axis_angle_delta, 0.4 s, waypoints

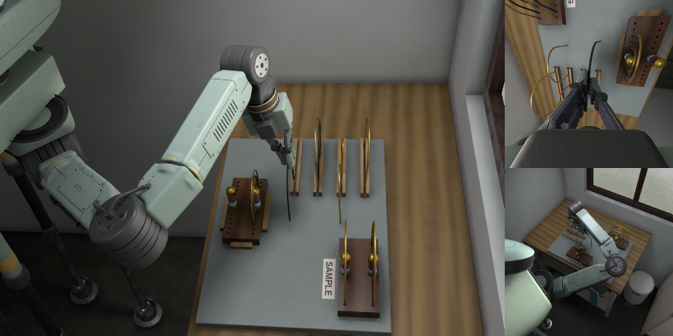R 636 219 178, 23 8 -97, -91 -33 -24, 2. Base. Camera 1046 -574 1126, -36 57 -74, 90 43 -10

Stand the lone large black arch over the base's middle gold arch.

position: -4.7 -3.7 1.8; rotation: 0.12 -0.06 0.99 0.7; gripper: 0.0
